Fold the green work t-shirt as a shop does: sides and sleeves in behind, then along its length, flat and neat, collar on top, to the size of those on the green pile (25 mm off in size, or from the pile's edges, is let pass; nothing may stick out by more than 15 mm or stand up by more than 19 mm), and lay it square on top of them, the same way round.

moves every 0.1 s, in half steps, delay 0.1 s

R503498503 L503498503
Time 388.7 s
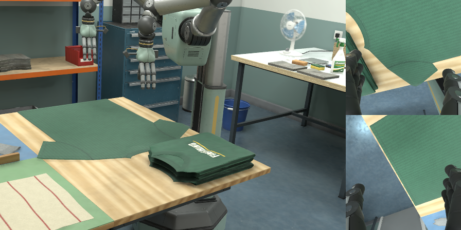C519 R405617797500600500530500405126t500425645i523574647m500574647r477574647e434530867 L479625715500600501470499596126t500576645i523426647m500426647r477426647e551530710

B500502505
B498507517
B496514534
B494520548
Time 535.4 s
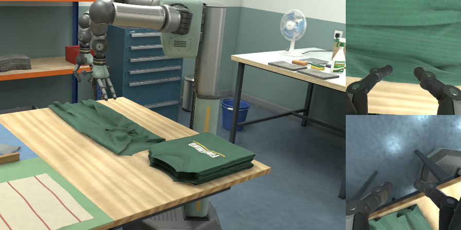C519 R392664849500600500597500525034t500473645i523603629m500525646r477602629e430556903 L424657761500600500437500578035t500527645i523397629m500474647r477397629e437555695

R521500465500526500500 L450502510
R520500463501528501500 L446504511
R520500460501530501500 L443504514
R519500462500530500500 L445506513
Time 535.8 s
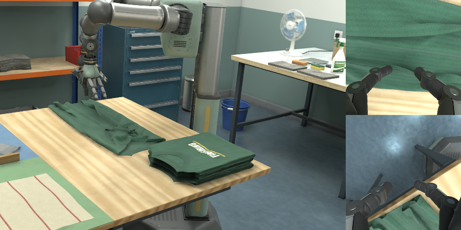C519 R396664842500600500600500505035t500473645i523603629m500525646r477602629e428558899 L413658764500600500437500578035t500527645i523397629m500474647r477397629e434555700

R520502463500530500500 L445506513
R520502466500530500500 L448508513
R520502463500530500500 L449508514
R520502466500530500500 L450510515
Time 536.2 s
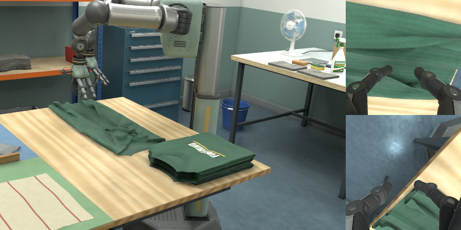C519 R400665833500600500598500482035t500473645i523603629m500525646r477602629e426560895 L400660767500600500437500578035t500527645i523397629m500474647r477397629e431557706

R517502466500530500500 L450510515
R516504468500530500500e487508473 L452510517
R517504469500528500500e487508473 L452510517
R519504468500530500500e489512475 L450512518
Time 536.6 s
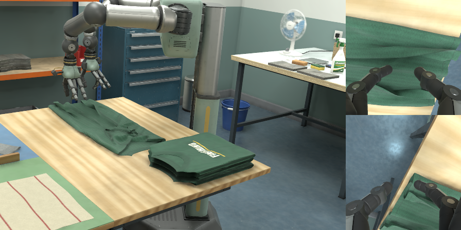C519 R403666826500600500591500460035t500473645i523603629m500525646r477602629e423563890 L389663771500600500437500578035t500527645i523397629m500474647r477397629e428559715

R517506469500530500500e490514476 L453514518e486510554
R517510469500530500500 L455520520
R517516472499528501500 L456522521
R517524475500528500500 L460528520
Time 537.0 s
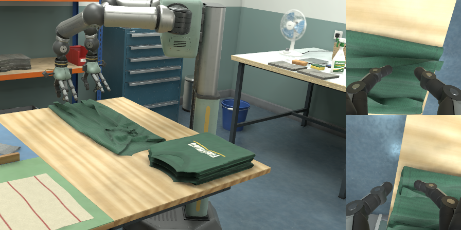C519 R407668819500600500580500440035t500473645i523603629m500525646r477602629e421565885 L378667775500600500437501578035t500527645i523397629m500474647r477397629e426561726

R514522475501526501500 L460528520
R513522479501524501500 L465526518
R510518482500520500500 L473520515
R507512487499514501500 L482514510
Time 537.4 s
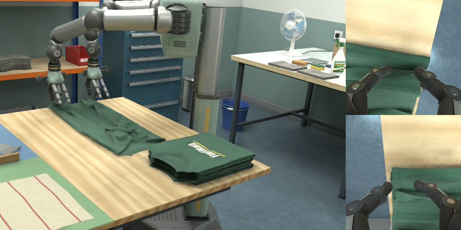C519 R409673815500600501567500426035t500473645i523603629m500525646r477602629e420571880 L369673780500600500437500578035t500527645i523397629m500474647r477397629e425568739

R506506492499508501500 L491508506
L497502503
R504500499
hold
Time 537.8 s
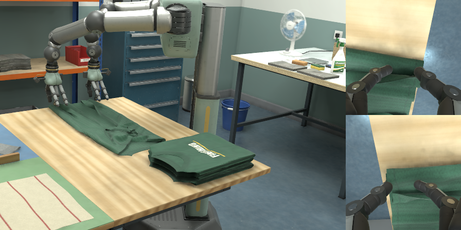C519 R410675813500600500563500422035t500473645i523603629m500525646r477602629e420573879 L367675781500600500437500578035t500527645i523397629m500474647r477397629e425571745

hold
hold
R501498499
L506496497
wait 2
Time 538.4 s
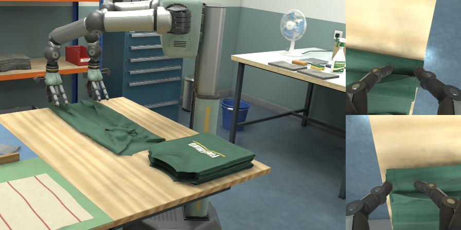C519 R410675813500600500563500422035t500473645i523603629m500525646r477602629e420573879 L367675781500600500437500578035t500527645i523397629m500474647r477397629e425571745

hold
R501506499 L504504501
R503512497 L504512504501502499500
R506514497 L506514506
R504514496 L506514506501500501500
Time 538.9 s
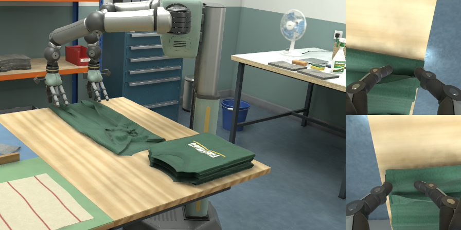C519 R410676813500600500563500422035t500473645i523603629m500525646r477602629e420574878 L367676781500600500438500578035t500527645i523397629m500474647r477397629e425572746

R504514496500502500500 L506514506
R504512496 L504512504
L506506503
hold
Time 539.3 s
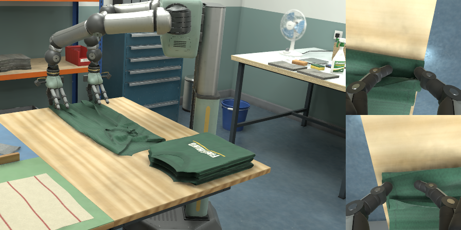C519 R411679812500600500562500422035t500473645i523603629m500525646r477602629e420576877 L367679783500600501438499578035t500527645i523397629m500474647r477397629e426574747

hold
L503498497
R503500500
R503502500 L503502500
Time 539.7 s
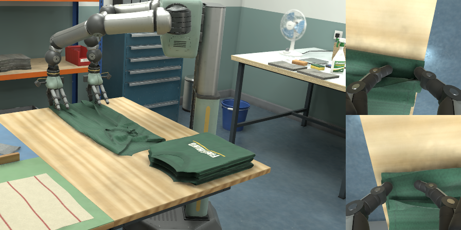C519 R411680812500600500562500422035t500473645i523603629m500525646r477602629e420576877 L367680783500600501438499578035t500527645i523397629m500474647r477397629e426574747

R503504500 L503504500
R501504499 L504504499
R501506499 L504504499
R501506499 L504506499
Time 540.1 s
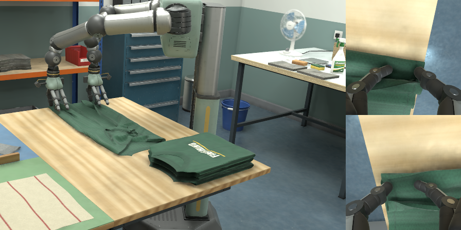C519 R411681812500600500562500422035t500473645i523603629m500525646r477602629e420577877 L367681783500600501438499578035t500527645i523397629m500474647r477397629e426575748

R503506500 L504506499
Rm500501501
Rt500500501
L504506499
Lt500500501
Lm500500501
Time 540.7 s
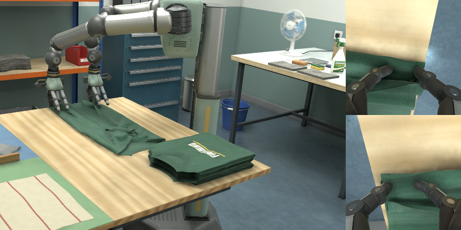C519 R411681812500600500562500422034t500473645i523603629m500525646r477602629e420577877 L368681783499600501438499578035t500527645i523397629m500474646r477397629e426576748

Rm500502501
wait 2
Rt500502500m500499501 Lt500498500m500502500
R503506497t500505500m500496500 L504506496t500495500m500505500
R504506496503500500500m500495500 L506504494
R506506494t500505500m500495500 L507504493t500495500m500505500
R506504494t500505500m500495500 L507506493t500495500m500505500
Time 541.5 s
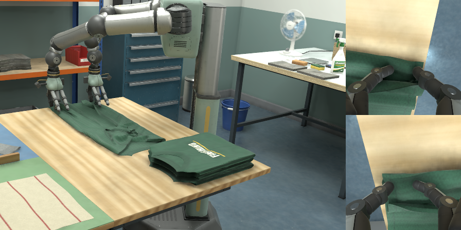C519 R411681811500600501562501422029t500476645i523603629m500522646r477602629e420577876 L368681783499600501438499578029t500524645i523397629m500477646r477397629e426576748

R506504497t500505500m500496500 L509506494t500495500m500505500
R506506497t500505500m500496500 L509504494t500495500
R504506496t500506500m500496501 L507504493t500495500m500505500
R506506494500500500500 L507506493t500495500
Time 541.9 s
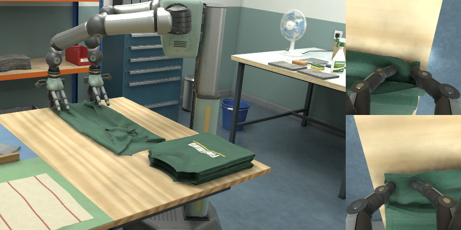C519 R412681811499600501562501422022t500479645i523603629m500518646r477602629e420577875 L368681782499600501438499578021t500520645i523397629m500481646r477397629e426575746

R507506496t500506499m500496500 L507504493t500495500m500504500
R507506496t500506500m500495500 L509504494t500495500m500504500
R506506494t500506500m500495500 L509506494t500495500m500504500
R506504494 L507506493t500495500m500504500
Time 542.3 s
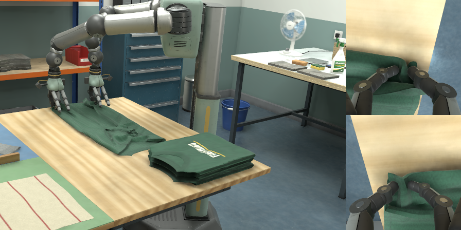C519 R412681810499600501562501422013t500484645i523603629m500514646r477602629e420577874 L369681781499600501438499578012t500515645i523397629m500485646r477397629e426575744

R506506497t500500499m500495500 Lt500495500m500504500
R506506497m500495500 Lt500495500m500504500
Rm500495500 L506504497t500495500m500504500
Rm500494500 Lt500495500m500505500
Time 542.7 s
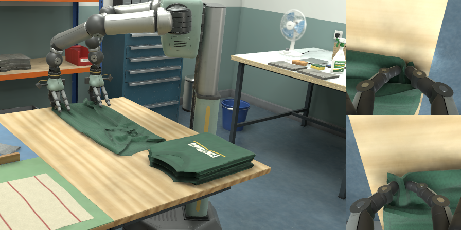C519 R413681809499600501562501422010t500483645i523603629m500511647r477602629e420577874 L369681781499600501438499578005t500511645i523397629m500488646r477397629e425575743

Rt500503499m500495498 Lt500495500m500505500
Rt500511496i500498502m500485493r500496503 Lt500499500m500505500
Rt500518492i500494505m500476486r500494505 L504506499t500498499m500502499
Rt500520491i500492506m500474485r500494505 Lt500491496i500503503m500513494r500502502
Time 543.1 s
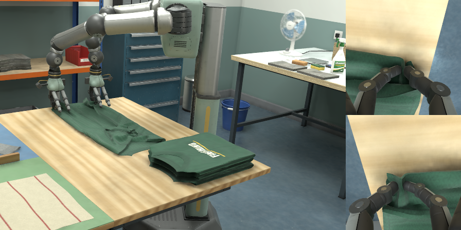C519 R413681809499600501562501422003t500485644i523602630m500505645r477600631e420578874 L370681781499600501438499578002t500509646i523397629m500490648r477397629e425574743

Rt500518492i500493506m500477486r500494505 Lt500484492i500506505m500523488r500506505
Ri500494505r500494505 Lt500480489m500530483
Ri500493505r500493505 Li500506505r500506505
Rr500493504 Li500506505r500506505
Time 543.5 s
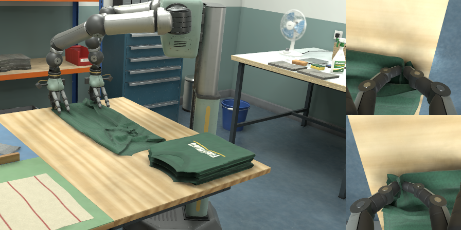C519 R413681809499600501562501422002t500486644i523594637m500505645r477594637e420578874 L369681780499600501438499578000t500508645i523403633m500490647r477402633e425574743

Rr500494504 Li500506505r500506505
Ri500496502r500494504 Li500507505r500507505
Ri500496503r500493504
Ri500495503r500496502
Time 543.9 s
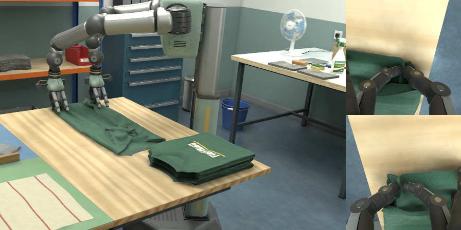C519 R413681809499600501562501422002t500486644i523587641m500505645r477586642e420578874 L370681780499600501438499578000t500508645i523409639m500490647r477409639e425574743

Li500503502r500503502
Ri500500499r500498501 Li500504502r500503502
Ri500500499r500497501 Lr500503502
Ri500499500 Lr500502501
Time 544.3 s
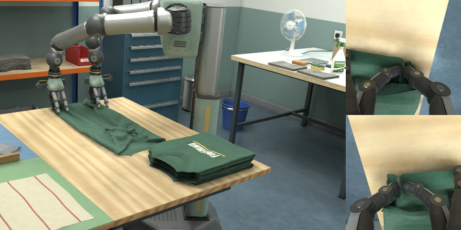C519 R413681809499600501562501422002t500486644i523584643m500505645r477583643e420578874 L370681780499600501438499578000t500508645i523414641m500490647r477412641e425574743

Ri500495502 Li500503502
Ri500494503r500497501 Li500504502
Lr500502501
Li500502501r500503502
Li500502501
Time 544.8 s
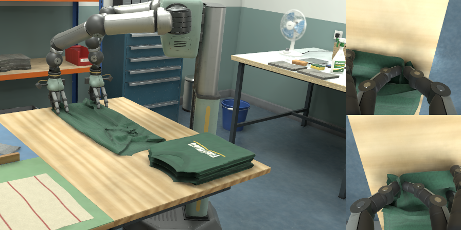C519 R413681809499600501562501422002t500486644i523579644m500505645r477579644e420578874 L370681780499600501438499578000t500508645i523418644m500490647r477414641e425574743

R503500500 L504502499
R503492500 L504494499r500501500
R503480497 L504482499r500499499
R503466497 L503466497r500500499
R504454496e494462497 L506452494r500502501
